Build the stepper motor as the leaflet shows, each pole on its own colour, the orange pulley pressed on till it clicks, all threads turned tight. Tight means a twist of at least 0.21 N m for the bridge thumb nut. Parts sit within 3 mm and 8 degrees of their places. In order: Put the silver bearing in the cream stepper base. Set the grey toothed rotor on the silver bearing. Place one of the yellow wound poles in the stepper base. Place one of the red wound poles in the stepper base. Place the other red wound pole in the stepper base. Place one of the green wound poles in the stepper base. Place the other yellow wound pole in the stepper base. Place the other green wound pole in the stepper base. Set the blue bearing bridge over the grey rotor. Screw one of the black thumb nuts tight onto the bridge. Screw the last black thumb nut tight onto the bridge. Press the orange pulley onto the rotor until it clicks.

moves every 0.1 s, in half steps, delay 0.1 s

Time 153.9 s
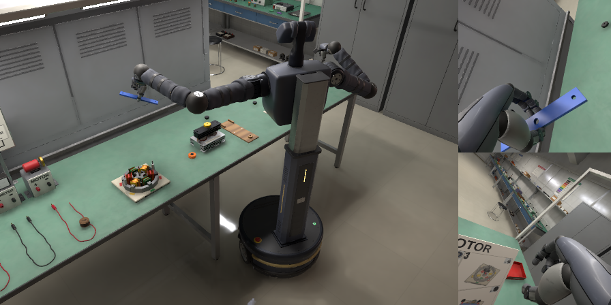C536 R644726814506589545485456589022t515521624i515573626m506543574r490541566l479539559e695738726 L385722661467594501513506401022t514472624i524435625m506435626r490457556l478458551e467691596

L484534400504468492500
L490542402504468490500
L494550406504468488500t503476492m500512495
L500556408504468486500
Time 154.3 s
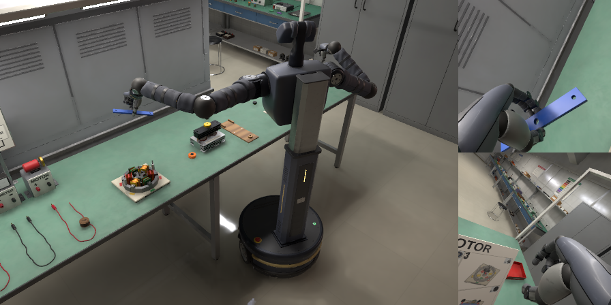C536 R644726814506589545485456589022t515521624i515573626m506543574r490541566l479539559e695738726 L383732639475597497537507407022t514472624i524435625m506435625r490457556l478458551e474692589

L504560412506470486500
L508566416506472484500
L512570420506472484500
L514574422504472484500
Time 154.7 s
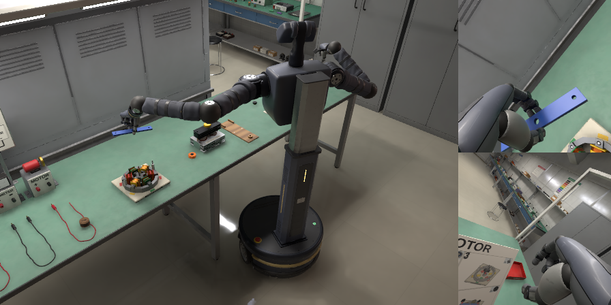C536 R644726814506589545485456589022t515521624i515573626m506543574r490541566l479539559e695738726 L385746620487599498558506418022t514473624i524435625m506435625r490457556l478458551e480697585

L516576426504474484500
L518574430506476484500
L518568440504482488500
L518560452502490494500
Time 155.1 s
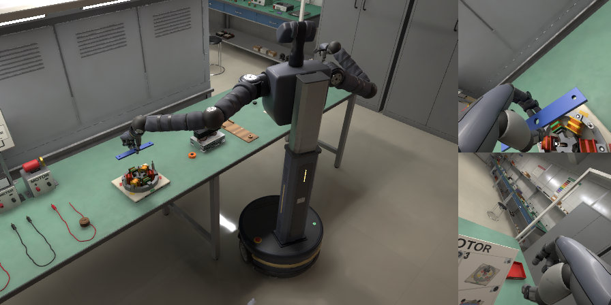C536 R644725814506589545485456589022t515521624i515573626m506543574r490541566l479539559e695738726 L389763605499600500571501430022t514473624i524435625m506435625r490457556l478458551e482703584

L514546468
L506534486
L500522498
L500512502
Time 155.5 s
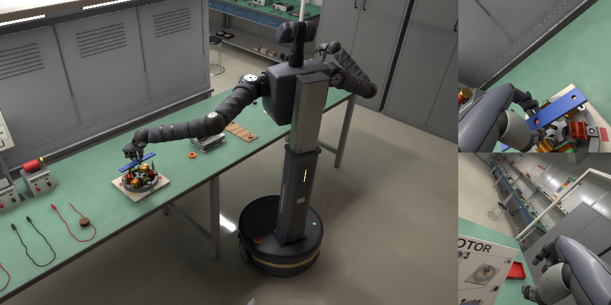C536 R644725814506589545485456589022t515521624i515573626m506543574r490541566l479539559e695738726 L391771600500600501572501431022t514473624i524435625m506435625r490457556l478458551e483708584

L500506500
L500502500t504475492
hold
hold
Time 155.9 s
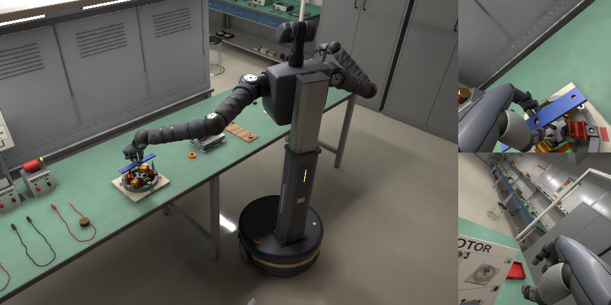C536 R644726814506589545485456589022t515521624i515573626m506543574r490541566l479539559e695738726 L391772600500600500572501431022t515473624i524435625m506435625r490457556l478458551e483709584

L502510502500500502500
L502520502500498506500
L502520500
L500514500
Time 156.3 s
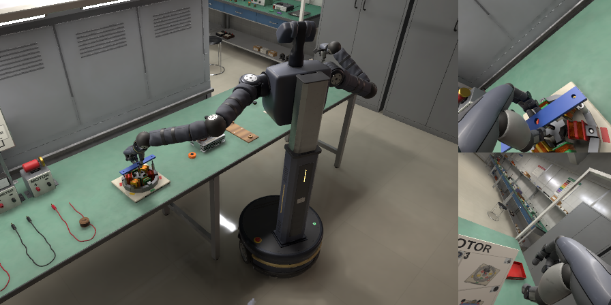C536 R644726814506589545485456589022t515521624i515573626m506543574r490541566l479539559e695738726 L391776601497600501573503432022t515473624i524435625m506435625r490457556l478458551e484711583

L500510500
L500508502
hold
L500500500
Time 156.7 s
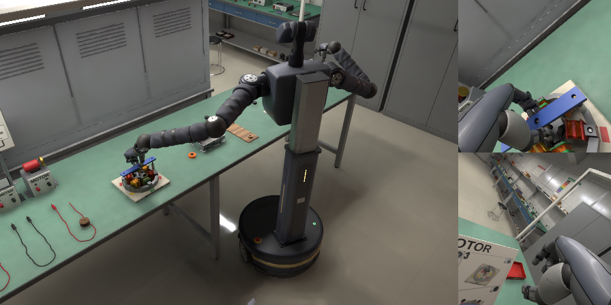C536 R644726814506589545485456589022t515521624i515573626m506543574r490541566l479539559e695738726 L391778601497600500573503432022t515473624i524435625m506435625r490457556l478458551e484712584

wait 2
L500500500500502502500
hold
L500502498500502500500
hold
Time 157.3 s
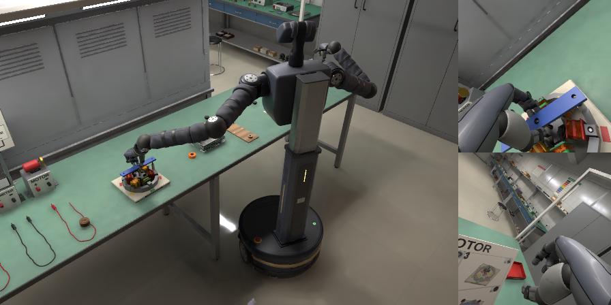C536 R644726814506589545485456589022t515521624i515573626m506543574r490541566l479539559e695738726 L391778601496600500572503431022t515473624i524435625m506435625r490457556l478458551e484713584

L500502500
L500504500
L500504500
L500504500
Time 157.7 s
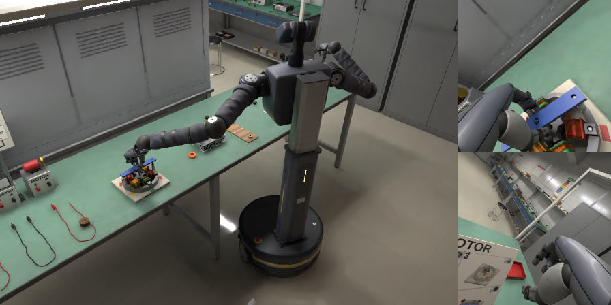C536 R644726814506589545485456589022t515521624i515573626m506543574r490541566l479539559e695738726 L390779600496600500572503431022t515473624i524435625m506435625r490457556l478458551e484713584

L500506500
L500506500
hold
hold
